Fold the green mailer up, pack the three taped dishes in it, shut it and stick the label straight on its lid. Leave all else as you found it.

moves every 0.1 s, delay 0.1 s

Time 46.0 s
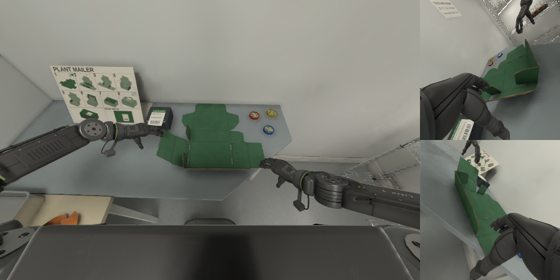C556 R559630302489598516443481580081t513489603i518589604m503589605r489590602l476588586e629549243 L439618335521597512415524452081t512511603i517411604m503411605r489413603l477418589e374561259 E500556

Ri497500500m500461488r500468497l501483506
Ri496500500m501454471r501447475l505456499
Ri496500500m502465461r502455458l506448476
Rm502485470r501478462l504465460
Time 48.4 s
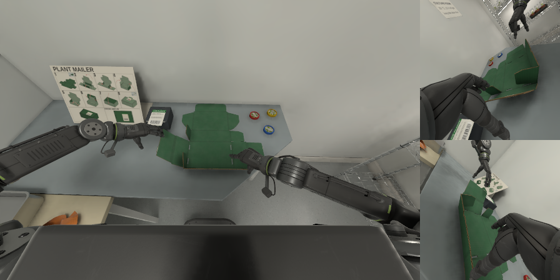C556 R529623313481595523428470563060t513489603i513588604m505536562r491534556l482533550e617586246 L439618335521597512415524452081t512511603i517411604m503410605r489410602l477412586e374561259 E500556

R530503497497509501500e474533443
R539508493496510500500e474525440
R546511488495510498500e475517439
R549512483495510497500e476509442
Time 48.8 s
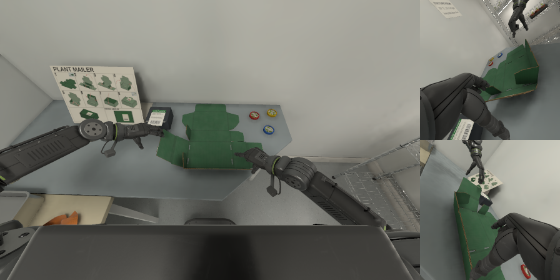C556 R538624312480596522435471570060t513489603i513588604m505536562r491534556l482533550e609595228 L439618335521597512415524452081t512511603i517411604m503410605r489410602l477412586e374561259 E500556

R548512480495509496500e478503447
R544512479495508495500e481499454
R538510480496506495500e485497463
R530507483497505496500e489496473
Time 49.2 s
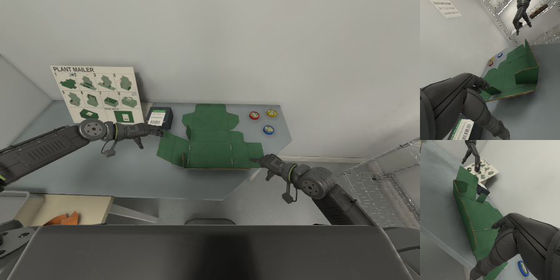C556 R553628306485597518441477577060t513489603i513588604m505536562r491534556l482533550e603596212 L439618336521597512415524452081t512511603i517411604m503410605r489410602l477412586e374561259 E500556

R520504488498503497500e493497482
Re496498491
hold
R502500499
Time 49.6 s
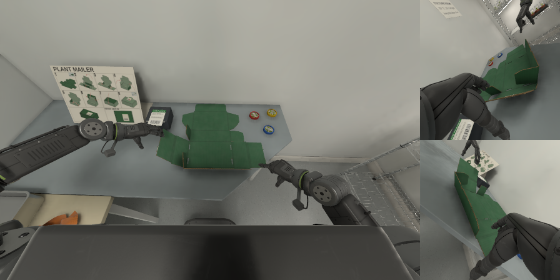C556 R559629303488598516443480580060t513489603i513588604m505536562r491534556l482533550e601595208 L439618336521597512415524452081t512511603i517411604m503410605r489410602l477412586e374561259 E500556

hold
hold
hold
Rt500505501i500494501 L511497499499500501500
Rt500509500i500489495 L523494499498499502500e503501511
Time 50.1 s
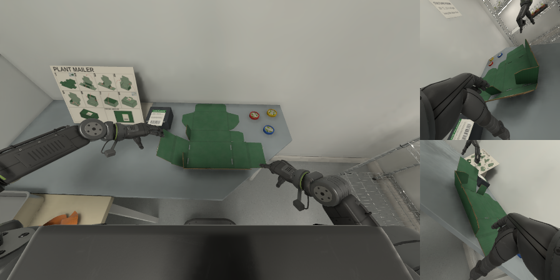C556 R559630302489598516443481580058t513490603i513586605m505536562r491534556l482533550e601595208 L439618336521597512415524452081t512511603i517411604m503410605r489410602l477412586e375562260 E500556

Rt500512495i500488491 L541490498497499504500
Rt500513489i500491488 L554486498497498506500
Rt500512491i500495495 L563487499497498507500
Rt500512498i501491499m500500498r500500498l500500498 L566490500497498507500
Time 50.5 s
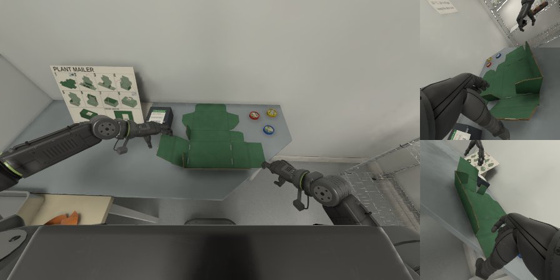C556 R559630303489598516443481580037t513505597i513572596m505536562r491534556l482533550e601595208 L451616335516598509415518451081t512511603i517411604m503410605r489410602l477412586e376563265 E500556

Rt500501497i500498496m500501500r500500499l500500499 L567496501497499506500
Rt500502499i500498499m500501500 L568502503497499505500
Rt501510497i501492498m500500499r500500498l500500499 L568508504497500505500
Rt500498497i500502498m500500501r500500501l500500501 L568511504497501505500
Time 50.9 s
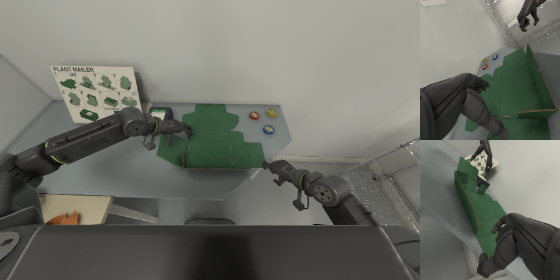C556 R559630302489598516443481580026t513513594i513566594m505537562r491534555l482533549e601595208 L475616336509600504414510449081t512511603i517411604m503410605r489410602l477412586e389573282 E500556

Rt500500501i500499498m500499500r501500500 L568512504498501505500
Rt499495497i499505498m500500501r500500501 L567514503498501505500
Rt499496498i499504499 L562518503498501505500e555518533
L554524502498501504500e550516525
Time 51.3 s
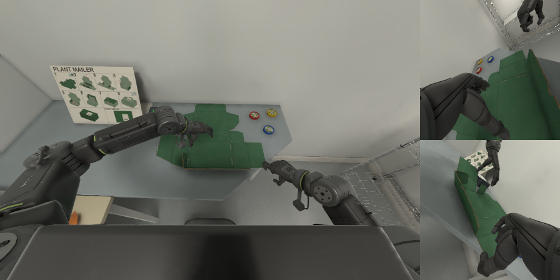C556 R559630302489598516443481580029t513511591i513568592m505537562r492534555l482533550e601595207 L496620337503600501413503450081t512511603i517411604m503410605r490410602l477412586e406581295 E500556

Ri500502500 L540534501499501503500
R498502499t500499500 L526544500
R490517499500502500500 L513553499
R481533498501503501500 L504557499
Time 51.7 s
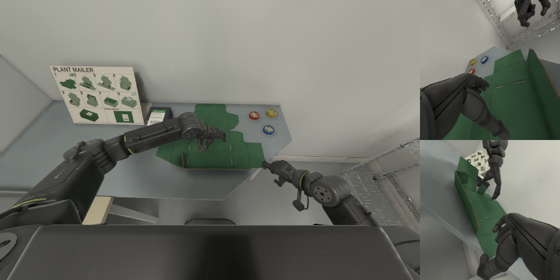C556 R559630302489598516443481580032t512509591i513570591m505537562r491533555l482533550e600595207 L506630338500600500413500451081t512511603i517411604m503410605r490410602l477412586e416585298 E500556

R476544495500503500500 L500552499
R474546493498502499500 L498543499
R470537497e466523500 L499531499
R467527502 L499523499
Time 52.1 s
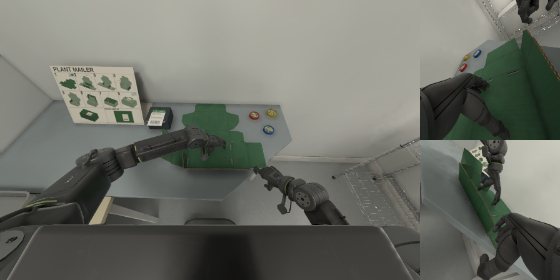C556 R551645301490598515446482582032t512509591i513570591m505537562r491533555l482533550e591602206 L507647338500600500413500451081t512511603i517411604m503410605r490410602l477412586e420592295 E500556

R473515504 L499518499
R483507503 L499515499
hold
L499510499
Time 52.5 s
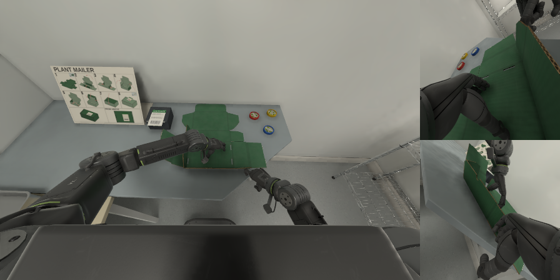C556 R545649303490598515446482582032t512509591i513570592m505537562r491533555l482533550e585606208 L507651338501600501413502451081t512511603i517411604m504410604r490410602l477412586e421594294 E500556

Lt501500500
Lt501499500m500500502
hold
Lt501498501
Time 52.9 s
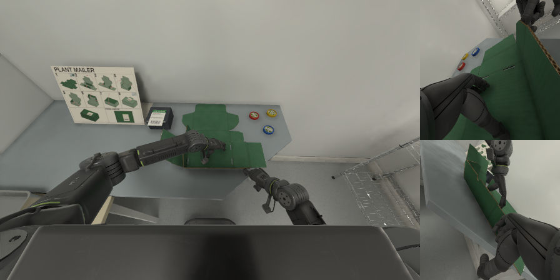C556 R544649303490598515446482582032t512509591i513570592m505537562r491533555l482533550e584607208 L507651339502600502413503451081t512512603i517411604m504410604r490410602l477412586e421594294 E500556

Lm499500502
hold
R501500502 Lm499500503
R501500503 Lt502497501
hold
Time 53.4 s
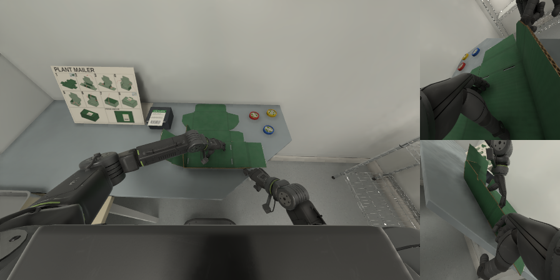C556 R544649303490598515446482582032t512509591i513570592m505537562r491533555l482533550e584607209 L507651339502600502413503451081t512511603i517411604m503411605r490410602l477412586e421594294 E500556

Lm499499502
hold
hold
R501500503i499501500
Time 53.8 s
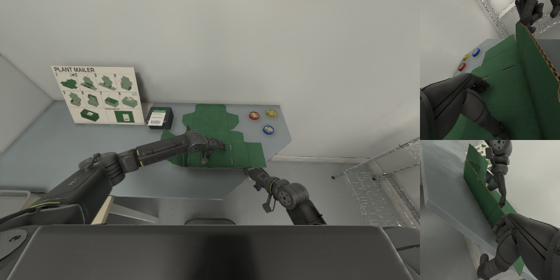C556 R544649304490598515446482582032t512509591i513570592m505537562r491533555l482533550e585607209 L507651339503600503413504451081t512511603i517411604m503411606r490410602l477412586e421594294 E500556

R504496510500498500500t501498502i499503503
R506492518500495500500i499504504 Lm499499501
R507488525500491500500t500495506i500507508 Lt502497501
R507487529500487500500t499498503i500504504
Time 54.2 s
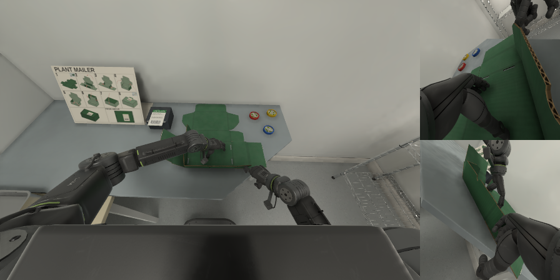C556 R545647307490598515443482580036t513507593i512573595m505537562r491533555l482533550e586607212 L507651339503600503413504451081t512511603i517411604m503410606r490410602l477412586e421594294 E500556

R504488531500483500500t500495507i501509507
R500489532500479500500t500496505i501506504
R495492531499477500500t500494507i501509505
R490494529499476500500t500495504i501502503e513498554 Lm499499500
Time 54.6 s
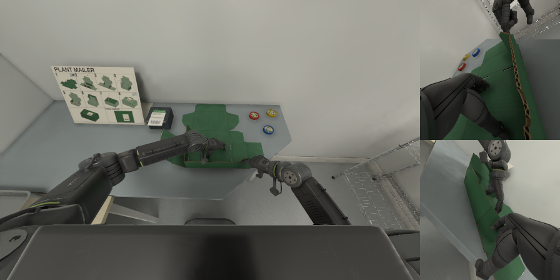C556 R546644317487598512427483566047t513500601i513581605m505537562r491533555l482533550e597606230 L507651339503600503413504451081t512511603i517411604m503411606r490410602l477412586e421594294 E500556

R485497525500475500500t502494503i501503500e505501551 Lt502496500
R481499522500475500500t501491500i501505498e498502547 Lt502496501
R477501517500475499500t499493500i500508497 Lt503495501
R475503512499475497500t499496499i500510496 Lt503494502m499498502
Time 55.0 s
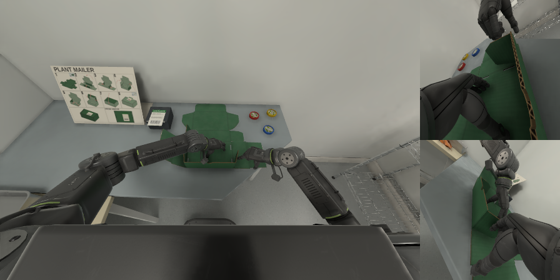C556 R540643324485599508411483543056t513490604i514581606m505537562r491533555l482533550e598606246 L507651339502600502413503451081t512512602i517411604m503411604r490410602l477412586e421594294 E500556

R473506506498476495500i499511496 Lt503493502
R473508501498476493500i500511496e491499538 Lt503492502
R474512492498476492500i500509496e498493535 L499510499t502493502
R477514486499477493500i500507497e503490530 Lt502494501
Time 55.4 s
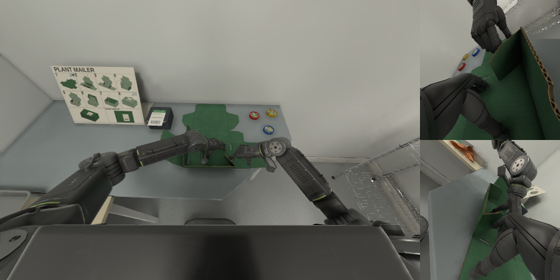C556 R532645324490599502402490519061t513490603i513590603m505537562r491533555l482533550e596606258 L507651339502600502413503451081t513510603i517411604m504410605r490410602l477412586e421594294 E500556

R484512487499483495500e504491520 Lt502495500
R494506493t500507501i500499500 Lt502496500
R508496509500500502500t500510498i500491502
R521487524500507505500t500514493i500487498 Lt502496501
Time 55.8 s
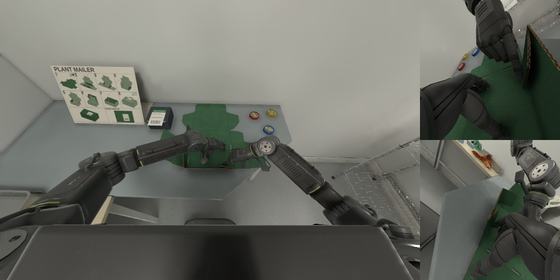C556 R529647322494600501400494505054t513496604i512587604m505537562r491533555l482533550e597604263 L507651339502600502413503451081t513509602i517411604m504410605r490410602l477412586e421594294 E500556

R529483538500511507500t500513487i500488493
R530484546501514508500t500507491i501490489 Lm499500501
R527491554501517508500t500503494i500496491 Lt501496501
R523497560502519507500i500497494
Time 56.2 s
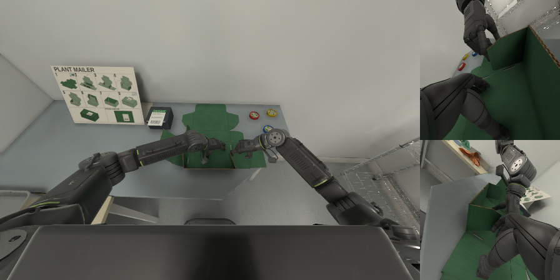C556 R537643335486599503403486519034t513508593i513572595m505537562r491533555l482533550e598601266 L507651339502600502413503451081t513510602i517411604m504410605r490410602l477412586e421594294 E500556

R520503563502520505500t500502499i500499500
R517506562502519504500t500508499i500493501m500500498r500501498l500500498
R512510556501516503500t500501500i500498499m500499500r500501500l501500500 Lm498499502
R507513549501513502500t500504500i501494497m500500499r500500499l500500499
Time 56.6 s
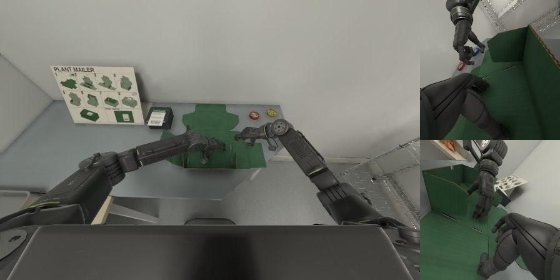C556 R543644354481598507409480537027t513513592i513567594m505537561r491534554l482533549e592602274 L507651339502600502413503451081t513510602i517411604m504410605r490410602l477412586e421594294 E500556

R503517542501511501500t500496499i500503497m500500501r500500501l500500501
R501519536501509500500
R500522525r500500501
R497522514
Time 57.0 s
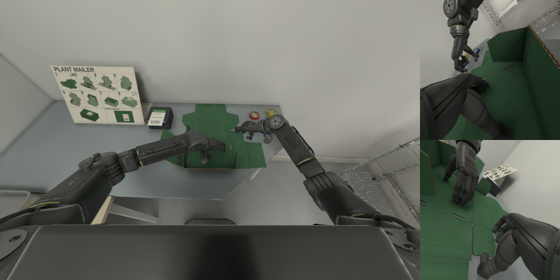C556 R543648365481598509414479546031t513510591i513569591m505537562r491534555l482533550e586601280 L507651339502600502413503451081t513510602i517411604m503410605r490410602l477412586e421594294 E500556

R493517505
R489509502
R490497501501500501500
R494488500502500503500
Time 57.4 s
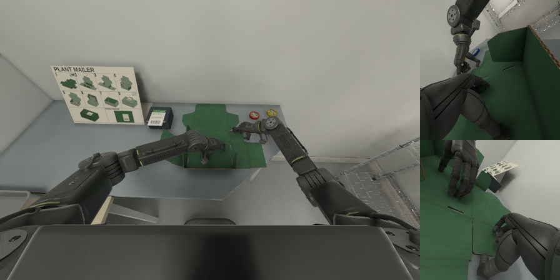C556 R541653367482598510414479547032t512508591i513570591m505537562r492534555l482533550e582602283 L507651339502600502413503451081t513510602i517411604m503410605r490410602l477412586e421594294 E500556

R494479500503500505500t501501500 Lt501496501
R492472500503500506500 Lm499499501
R487468500503500506500t502503499
R485469500503500506500 Lt500496501
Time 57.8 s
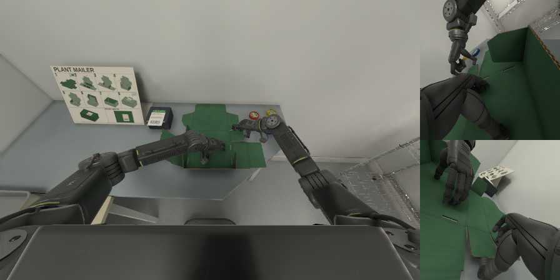C556 R539646367477597513415474546035t511506592i513570591m505537562r492534555l482533550e583602282 L507651339503600502413503451081t513510602i517411604m503411606r490410602l477412586e420594294 E500556

R492474500t502504499 Lm499498500
R504484500t502503499
R517504500t501501500
R524525500t500499500 Lm499498501
